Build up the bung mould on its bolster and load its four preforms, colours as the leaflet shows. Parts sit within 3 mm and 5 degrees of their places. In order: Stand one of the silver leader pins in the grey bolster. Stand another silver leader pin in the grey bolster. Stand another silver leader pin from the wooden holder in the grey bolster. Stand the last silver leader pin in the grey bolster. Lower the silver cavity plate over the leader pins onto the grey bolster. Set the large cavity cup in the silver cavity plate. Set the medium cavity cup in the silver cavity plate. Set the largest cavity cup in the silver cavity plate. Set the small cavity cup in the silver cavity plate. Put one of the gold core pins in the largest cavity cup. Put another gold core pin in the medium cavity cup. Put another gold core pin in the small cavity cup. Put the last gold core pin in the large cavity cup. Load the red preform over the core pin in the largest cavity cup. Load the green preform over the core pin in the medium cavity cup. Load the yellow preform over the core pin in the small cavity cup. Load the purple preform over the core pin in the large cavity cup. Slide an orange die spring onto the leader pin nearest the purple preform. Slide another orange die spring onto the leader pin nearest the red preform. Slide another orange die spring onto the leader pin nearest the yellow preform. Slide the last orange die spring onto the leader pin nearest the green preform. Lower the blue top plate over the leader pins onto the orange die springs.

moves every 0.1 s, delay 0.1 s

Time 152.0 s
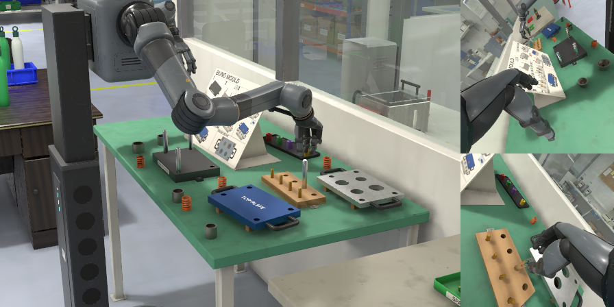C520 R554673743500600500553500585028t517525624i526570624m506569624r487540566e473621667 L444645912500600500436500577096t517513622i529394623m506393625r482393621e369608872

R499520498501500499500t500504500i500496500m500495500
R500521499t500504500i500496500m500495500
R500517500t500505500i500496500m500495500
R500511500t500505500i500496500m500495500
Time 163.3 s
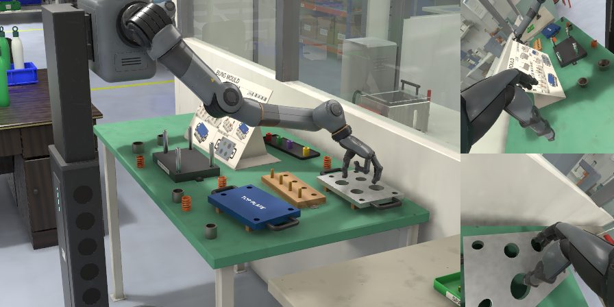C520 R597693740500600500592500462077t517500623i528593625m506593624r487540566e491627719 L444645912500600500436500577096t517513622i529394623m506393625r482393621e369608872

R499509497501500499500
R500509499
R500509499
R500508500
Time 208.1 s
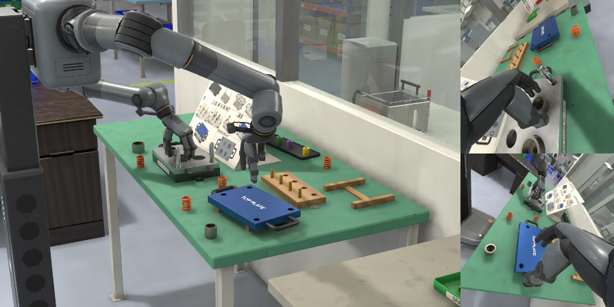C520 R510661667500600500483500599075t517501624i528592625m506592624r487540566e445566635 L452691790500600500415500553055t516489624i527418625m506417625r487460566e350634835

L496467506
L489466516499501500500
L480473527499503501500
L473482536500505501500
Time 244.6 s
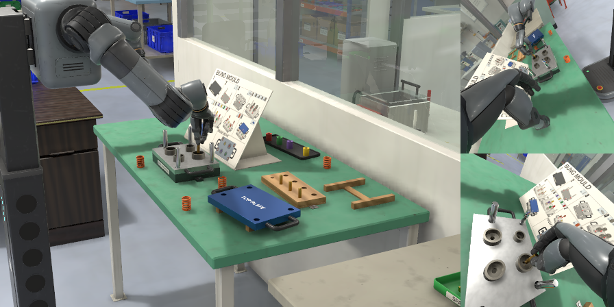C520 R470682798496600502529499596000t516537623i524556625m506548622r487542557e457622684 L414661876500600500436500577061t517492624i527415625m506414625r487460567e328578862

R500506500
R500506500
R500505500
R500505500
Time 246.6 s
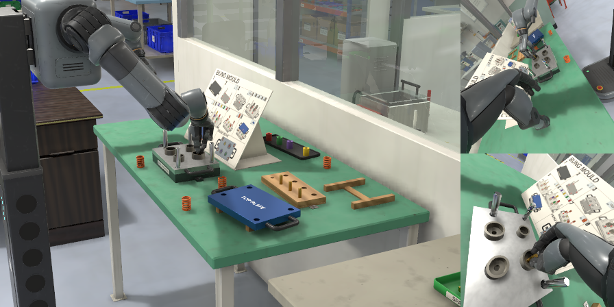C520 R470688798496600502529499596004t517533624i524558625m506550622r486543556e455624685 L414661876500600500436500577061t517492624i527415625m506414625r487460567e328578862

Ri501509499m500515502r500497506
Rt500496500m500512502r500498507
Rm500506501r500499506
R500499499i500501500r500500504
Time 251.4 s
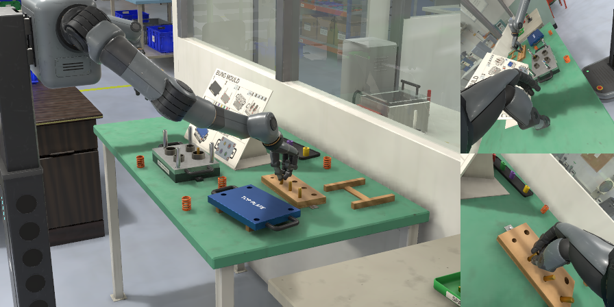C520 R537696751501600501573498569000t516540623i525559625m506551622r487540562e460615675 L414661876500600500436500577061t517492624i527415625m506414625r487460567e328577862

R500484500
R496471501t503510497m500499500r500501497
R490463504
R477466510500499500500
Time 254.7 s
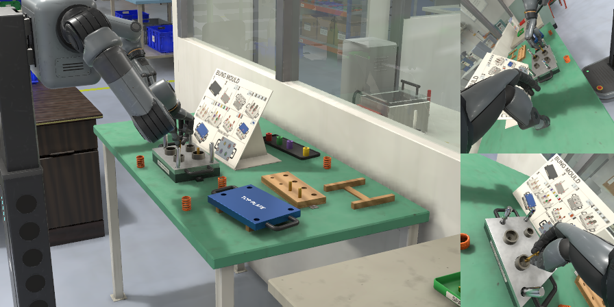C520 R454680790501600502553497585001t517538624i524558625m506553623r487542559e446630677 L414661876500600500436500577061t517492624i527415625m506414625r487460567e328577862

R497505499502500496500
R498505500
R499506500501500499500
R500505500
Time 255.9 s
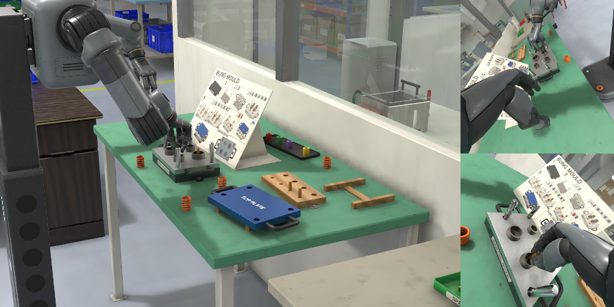C520 R452687790507600505553492585001t517538624i524558625m506553623r487542559e442632677 L414661876500600500436500577061t517492624i527415625m506414625r487460567e328578862

R500506500
R500504500
R500500500t501506498
hold
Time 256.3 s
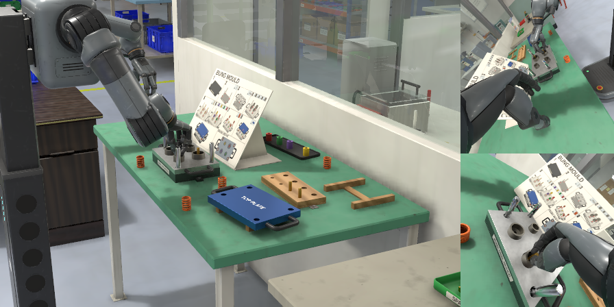C520 R452689790507600505553491585001t517538624i524558625m506553623r487542559e442633677 L414661876500600500436500577061t517492624i527415625m506414625r487460567e328577862

hold
hold
hold
hold
R500499500t501505499
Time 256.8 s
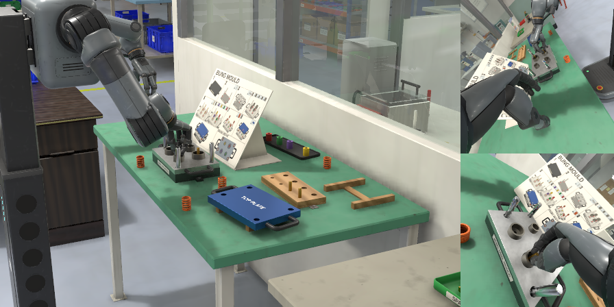C520 R452689790507600505553492585001t517538623i524558625m506553623r487542559e442633677 L414661876500600500436500577061t517492624i527415625m506414625r487460567e328578862

R500498500t500502500i500498500
Rt500499500i500501500
Ri500501500m500501500
Rt500498499i500502499m500503500
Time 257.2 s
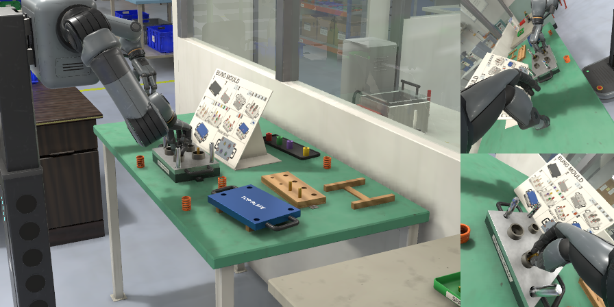C520 R452688790507600505553492585003t516537624i525559625m506553623r487542559e442633677 L414661876500600500436500577061t517492624i527415625m506414625r487460567e328578862

Rt500498500i500502500m500503500
Rt500495500i500504500m500506500
Rt500491500i501508500m500511501r500499504
Ri501506500m500510501r500499505
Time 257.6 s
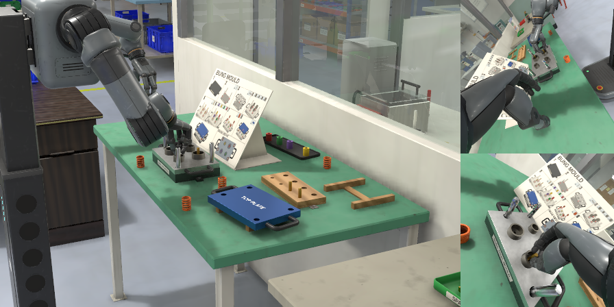C520 R452688790507600505553492585010t516533623i525563625m506558623r487542559e442633677 L414661876500600500436500577061t517492624i527415625m506414625r487460567e328578862

Rr500499505
R500499499t501499500i500499500m500501500r500499504
R500494499t501495500i500503499m500505500
R500488500
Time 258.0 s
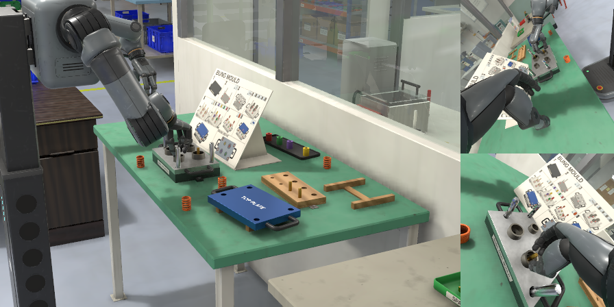C520 R452688790507600505553492585023t517527623i525567625m506566624r487540565e442632676 L414661876500600500436500577061t517492624i527415625m506414625r487460567e328578862

R503476499i500503500r500500501
R507464496t500499500
R517464490499502500500
R530473483499505501500e514484486
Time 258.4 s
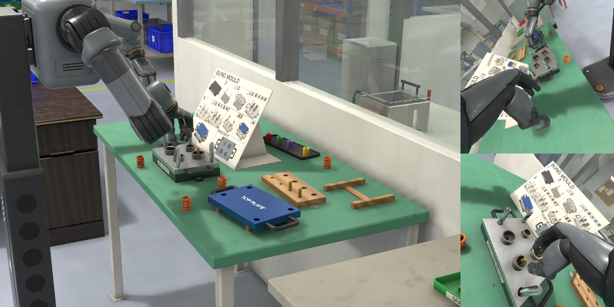C520 R455676788507600506553491584031t517523623i526570625m506571624r487540567e444630675 L414661876500600500436500577061t517492624i527415625m506414625r487460567e328578862

R540487477499507501500e512482482
R546500474499508501500
R547507473499508501500
R547508473499507501500
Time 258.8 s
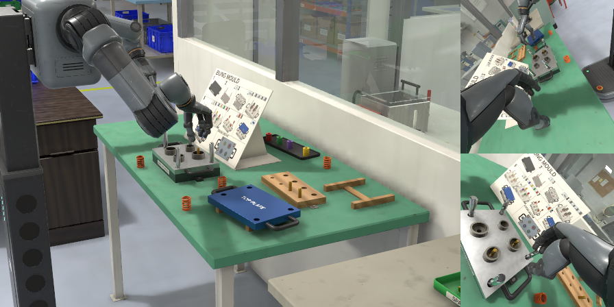C520 R472672779506600503562494578031t517523623i526570625m506571624r487540567e449623668 L414661876500600500436500577061t517492624i527415625m506414625r487460567e328577862

R547508473499507501500
R547508473500508501500
R547508473500508501500e506487490
R547508473499507501500
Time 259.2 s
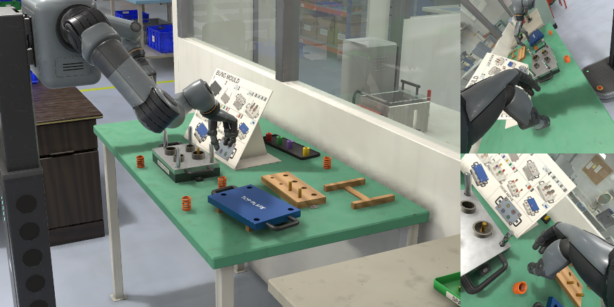C520 R492676767504600502570496571031t517523623i526570625m506571624r487540567e450618662 L414661876500600500436500577061t517492624i527415625m506414625r487460567e328577862

R547507473499507501500
R546508473500508501500
R547508473500508500500
R547508473499507501500
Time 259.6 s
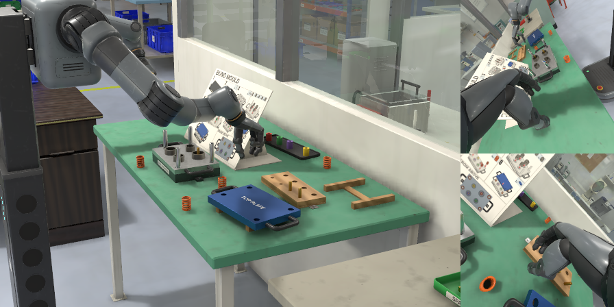C520 R515679754503600501578497562031t517523623i526570625m506571624r487540567e454613660 L414661876500600500436500577061t517492624i527415625m506414625r487460567e328578862

R547508473499507501500
R547508473500508501500e510493507
R545509474500508501500e510494510
R543509475499508501500e510497514
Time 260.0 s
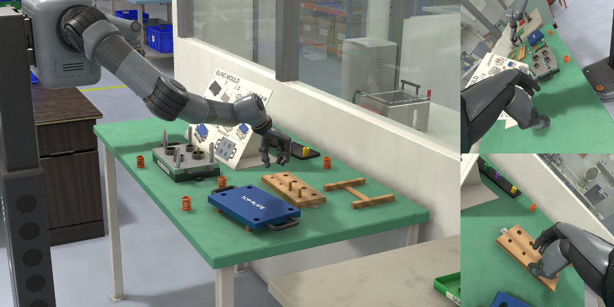C520 R533683744501600500584499554031t517523623i526570625m506571624r487540567e457611662 L414661876500600500436500577061t517492624i527415625m506414625r487460567e328578862

R529510483499506500500e506501512
R513510492500503500500
R502507498
R500503500500501499500
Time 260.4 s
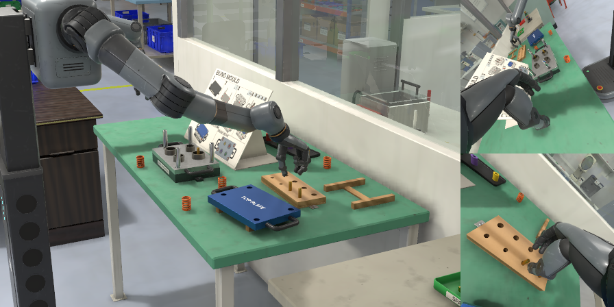C520 R544687737499600500588501548031t517523623i526570625m506571624r487540567e460610667 L414661876500600500436500577061t517492624i527415625m506414625r487460567e328578862

hold
R500500500
Ri500499500m500499500
R499502499t500504500i500495500m500495500
R499506498501500499500
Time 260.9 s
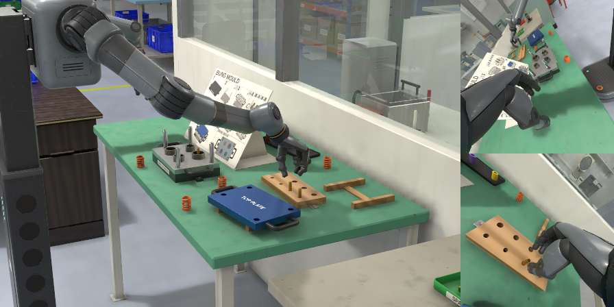C520 R544687738500600500588500547031t517523623i526570625m506571624r487540567e460611667 L414661876500600500436500577061t517492624i527415625m506414625r487460567e328578862

R499513498t500504500i500495500m500495500
R499519498t500503500i500495500m500495500
R499518500t500503500i500495500m500495500
R500512500500500499500t500503500i499495500m500495500
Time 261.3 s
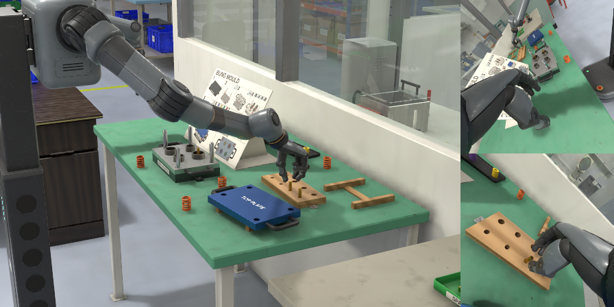C520 R543692737501600501588499547020t517528623i525564625m506564624r487540567e458614668 L414660876500600500436500577061t517492624i527415625m506414625r487460567e328578862

R500505500t500503500i499494500m500495500
Rt500504500i499494500m500495500
Rt500504500i499494500m500495500
Rt500504500i499494499m500495500
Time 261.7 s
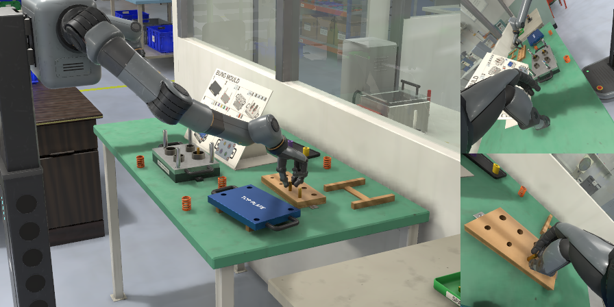C520 R543696737502600501588498547010t517531623i524557625m506558625r487540567e458615670 L414661876500600500436500577061t517492624i527415625m506414625r487460567e328578862

Rt500499500i500499499m500495500
Rt500503499i500497499m500499499
Rt501508497i500495498m500499498r500500498
Rt501513497i499493498m500498498r500500497
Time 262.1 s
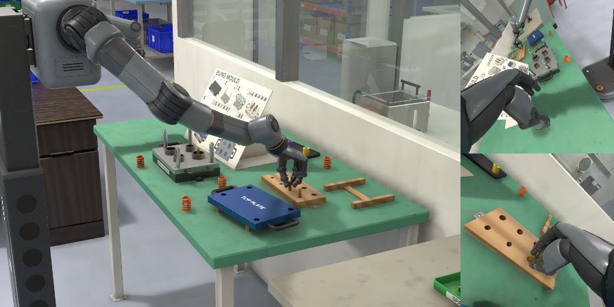C520 R543696737502600501588498547005t517532624i524555625m506553624r487540567e458615670 L414661876500600500436500577061t517492624i527415625m506414625r487460567e328578862

Rt501511497
Ri499492497m500498499r500500497
Ri499489496m500498499r500500497
Rr500500497
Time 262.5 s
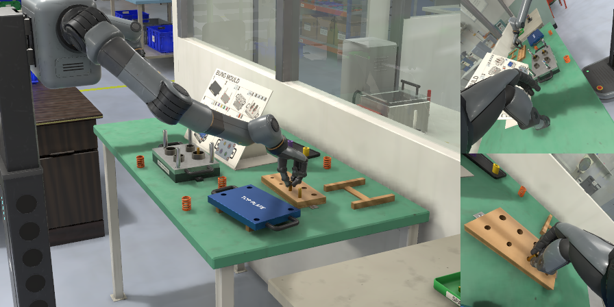C520 R543696737502600501588498547001t516536623i524556625m506551622r487540563e458615670 L414661876500600500436500577061t517492624i527415625m506414625r487460567e328578862

Rt503509498m500499500r500500497
R500495500
R500488500r500501497
R497475502
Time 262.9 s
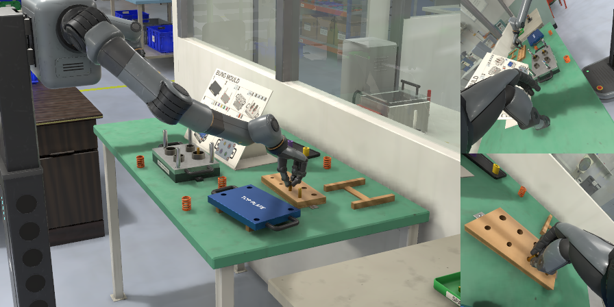C520 R543695737502600501588498547000t516535623i524555625m506549622r487540560e458615669 L414661876500600500436500577061t517492624i527415625m506414625r487460567e328578862

R493463507
R483464516500499500500r500501499
R471475527500497501500e500494493
R464485535500496501500e499501499
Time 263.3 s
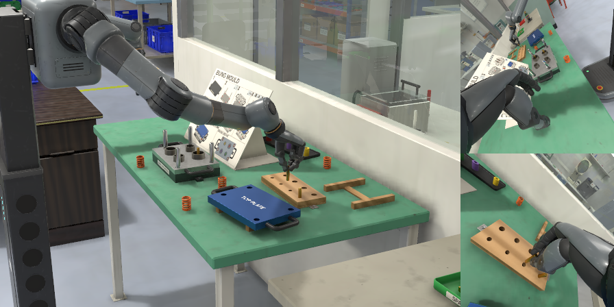C520 R540682740502600501588498548000t516535623i524555625m506549622r487542557e458611664 L414661876500600500436500577061t517492624i527415625m506414625r487460567e328578862

R462490538500496500500e498506504
R461494538500496500500
R461494538500497500500
R460494538500497501500
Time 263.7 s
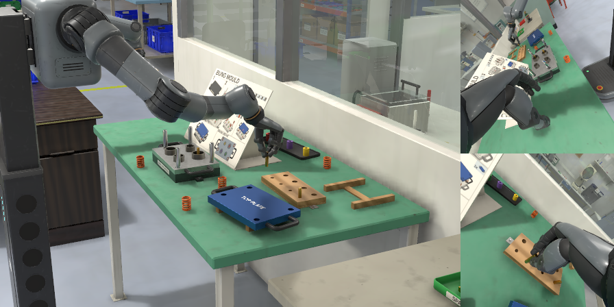C520 R524677756502600501585498553000t516535623i524555625m506549622r487542557e457613665 L414661876500600500436500577061t517492624i527415625m506414625r487460567e328577862

R460493538500496501500
R461493539500496500500e500510518
R461494539500497500500e500510521
R461493538500497500500e499511523
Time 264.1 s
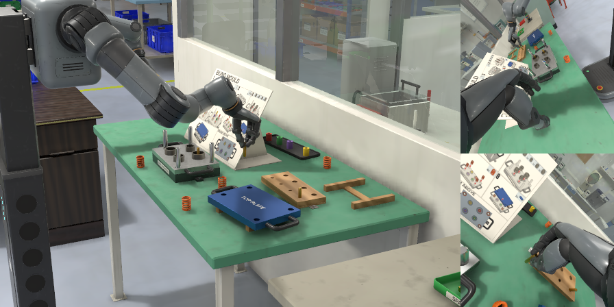C520 R506674772501600501582498557000t516535623i524555625m506549622r487542557e456618672 L414661876500600500436500577061t517492624i527415625m506414625r487460567e328577862

R460494538500496500500e499511525
R460493538501496500500e499510527
R461493538501496500500
R461494538500496501500
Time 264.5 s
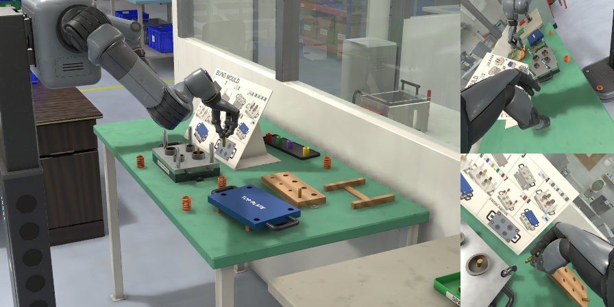C520 R487671791502600502579498561000t516535623i524555625m506549622r487542557e455624686 L414661876500600500436500577061t517492624i527415625m506414625r487460567e328577862

R460494538500497501500
R461494537500497500500
R464496535500496500500e495503532
R470504529500496500500e495502527
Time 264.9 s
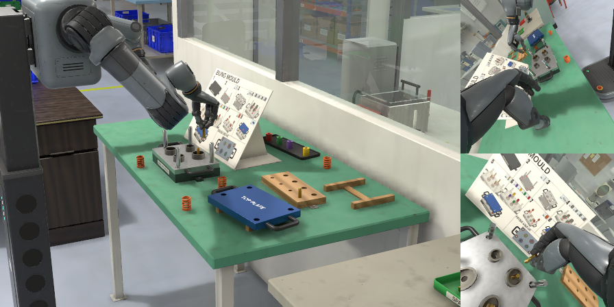C520 R472669805501600501576498565000t516535623i524555625m506549622r487542557e453627697 L414661876500600500436500577061t517492624i527415625m506414625r487460567e328577862

R477514521t504510497r500501499e492504520
R485520513501499500500
R493520506501499500500
R498517502
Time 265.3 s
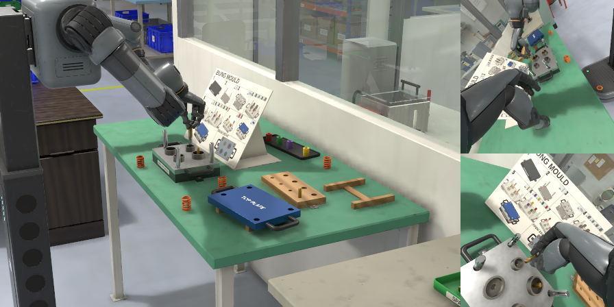C520 R462674815501600501574498567000t517535623i524555625m506549622r486543556e450628706 L414661877500600500436500577061t517492624i527415625m506414625r487460567e328577862

R499511501
R500506500
R500503499
hold
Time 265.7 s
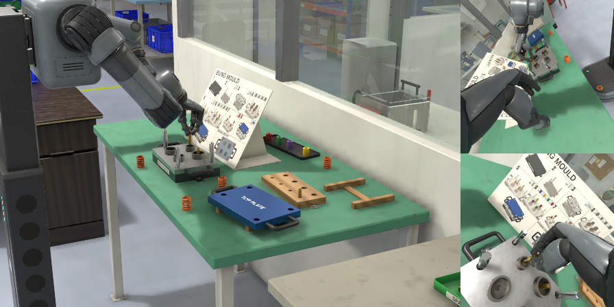C520 R461679816501600502573498568000t517535623i524555625m506549622r486543556e449629707 L414661876500600500436500577061t517492624i527415625m506414625r487460567e328577862

hold
R500500500
hold
R500501500
R500502500500500499500
R499504500501500498500
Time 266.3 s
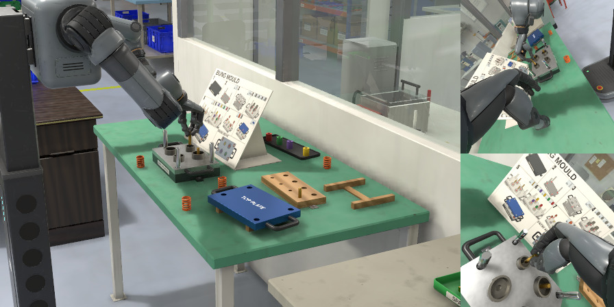C520 R461680816501600502573498568000t517535623i524555625m506549622r486543556e449629707 L414661876500600500436500577061t517492624i527415625m506414625r487460567e328577862

R499505499501500498500
R500506499
R500505500500500499500
R500505500
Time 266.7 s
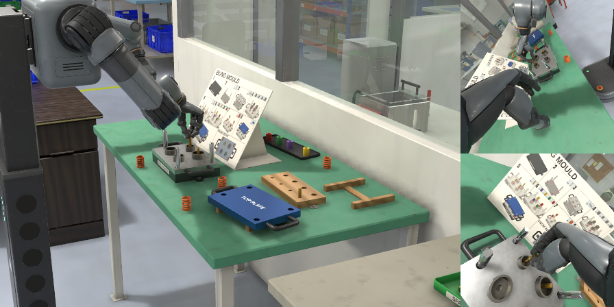C520 R461682815503600502573496568000t517535623i524555625m506549622r486543556e448630707 L414661876500600500436500577061t517492624i527415625m506414625r487460567e328577862

R500505500
R500505500
R500505500
R500505500
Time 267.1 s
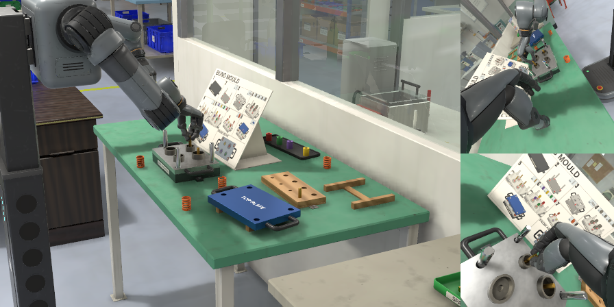C520 R461684816504600502573495568000t517535623i524555625m506549622r486543556e447631707 L414661876500600500436500577061t517492624i527415625m506414625r487460567e328577862

R500505500
R500505500
R500505499
R499505499
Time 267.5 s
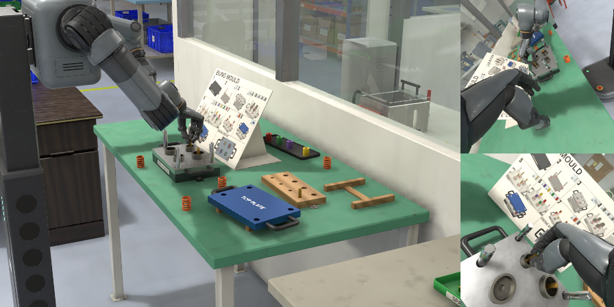C520 R461687816504600502573495568000t517535623i524555625m506549622r486543556e446631707 L414661876500600500436500577061t517492624i527415625m506414625r487460567e328577862

R500505500
R500505500
hold
hold
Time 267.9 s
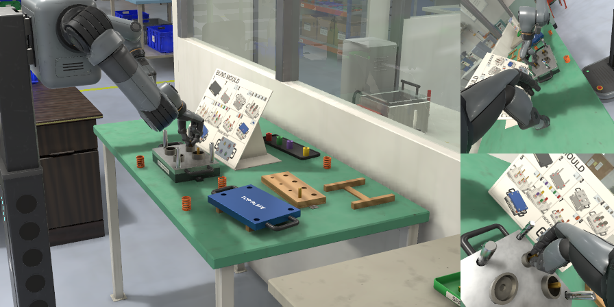C520 R461689816504600503573495568000t517535623i524555625m506549622r486543556e446631707 L414661876500600500436500577061t517492624i527415625m506414625r487460567e328577862

R500500500
hold
hold
hold
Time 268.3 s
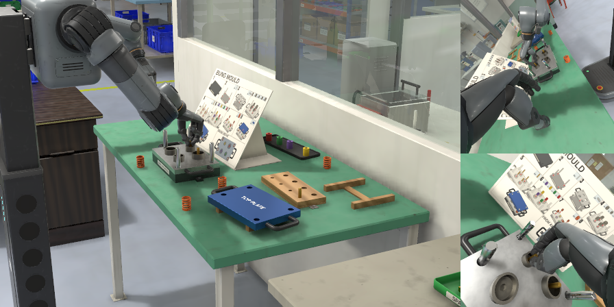C520 R461689816504600502573495568000t517535623i524555625m506549622r486543556e446631707 L414661876500600500436500577061t517492624i527415625m506414625r487460567e328577862

hold
hold
R500499499t502506498i499494498
Rt500501500i500499500
R500499500t500499500i500501500m500501500
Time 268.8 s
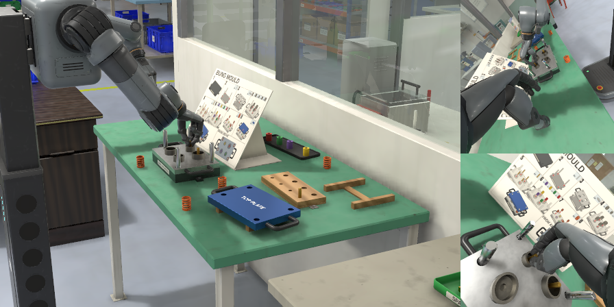C520 R461688815504600502573495568001t517535623i524555626m506549622r486543556e446631707 L414661876500600500436500577061t517492624i527415625m506414625r487460567e328577862

Rt500498500i500501500m500502500
Ri500502499m500503500
Rt500498499i500502499m500503500
Rt500493500i501509499m500511501r500499503
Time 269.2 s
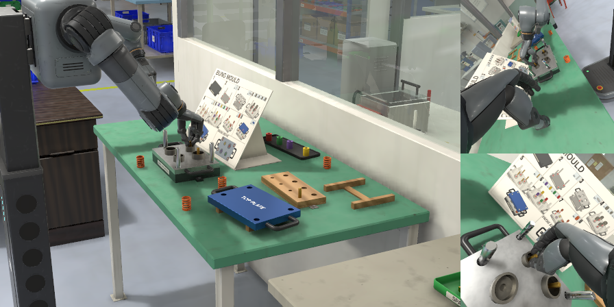C520 R461688815504600502573495568005t517533623i524557625m506552622r486543556e446631707 L414661876500600500436500577061t517492624i527415625m506414625r487460567e328577862

Rt500492500i501510500m500513502r500498506
Rt500495500m500511502r500498507
Rt500501500i500501500m500504501r500498506
R500495500t500497500i500504500m500506501r500499505
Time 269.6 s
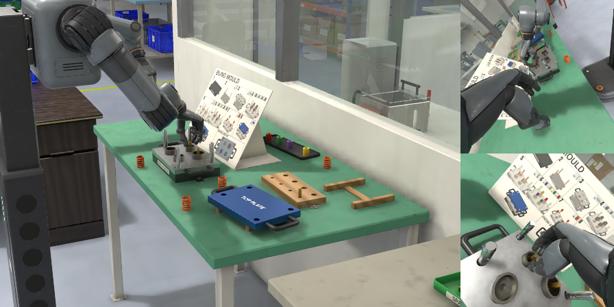C520 R461688815504600502573495568023t517526623i525567625m506564624r487541562e446631707 L414661876500600500436500577061t517492624i527415625m506414625r487460567e328577862

R500488500m500506501
R500477499
R501465499m500502500
R505459496
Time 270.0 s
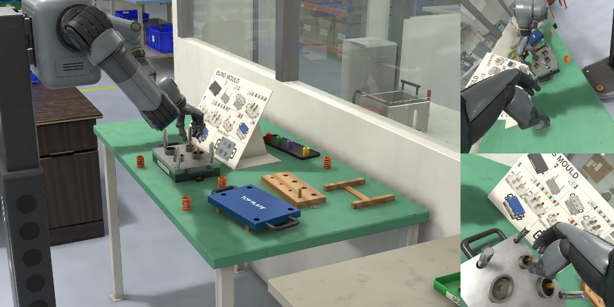C520 R461681815504600503573495568030t517524623i526570625m506570625r487540566e447631707 L414661876500600500436500577061t517492624i527415625m506414625r487460567e328577862

R510458490e514490491
R518467481e515490483
R527479472500502501500e513492475
R533493465500504501500e509494469
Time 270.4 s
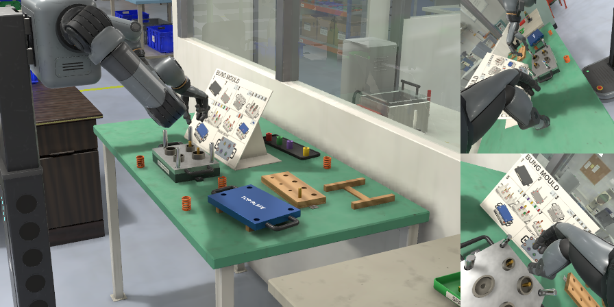C520 R467665810504600503574495568031t517523623i526571625m506570625r487540566e452627702 L413661877500600500436500577061t517492624i527415625m506414625r487460567e328577862

R536503463499504501500
R536508462499503501500
R536509462500503500500
R536510462500503500500
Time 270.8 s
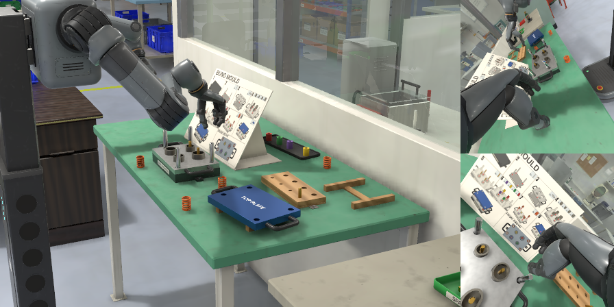C520 R482666794503600502577497564031t517523623i526571625m506570625r487540566e455625688 L414661876500600500436500577061t517492624i527415625m506414625r487460567e328578862

R537510462499503500500e502489470
R537510462499503500500e503487472
R537510462500503501500
R536509462500503501500
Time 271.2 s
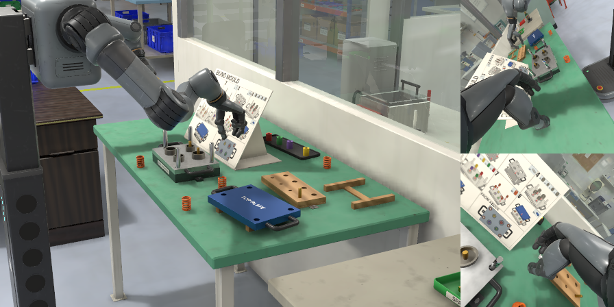C520 R498671777503600501580497560031t517523623i526571625m506570625r487540566e455621675 L414661876500600500436500577061t517492624i527415625m506414625r487460567e328578862

R536509462500503500500
R536510462500503500500
R536509463500503500500e502487485
R536510463499503500500
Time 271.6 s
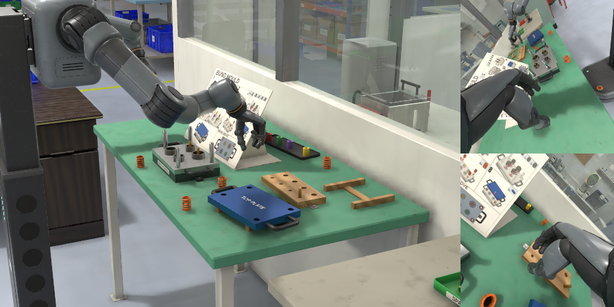C520 R514675761502600501582498557031t517523623i526571625m506570625r487540566e455616666 L414661876500600500436500577061t517492624i527415625m506414625r487460567e328578862

R537509462499503500500
R536509462500503501500
R536509462500503501500
R536510463500503500500
